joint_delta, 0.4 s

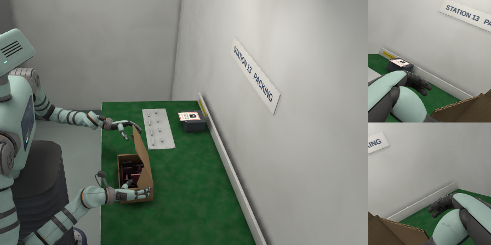R joints 7 35 -24 122 -1 -44 133, 489 -163 162, 61 74 -30, 78 -62 6, 67, tips 12 -1 105, 18 79 105, 4 78 105. L joints 6 31 -23 123 -2 -45 131, 486 154 162, 62 -73 -30, -77 -63 -6, 67, tips 13 1 105, 18 -79 106, 3 -77 106. Torso joints 283. Base. Camera 399 -1019 1123, 21 78 -59, 98 -19 11

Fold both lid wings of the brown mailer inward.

R592706436414627749439502t500499500i500501500m500502500 L594717441421654729441503t500501500i500499500m500498500 B500500500
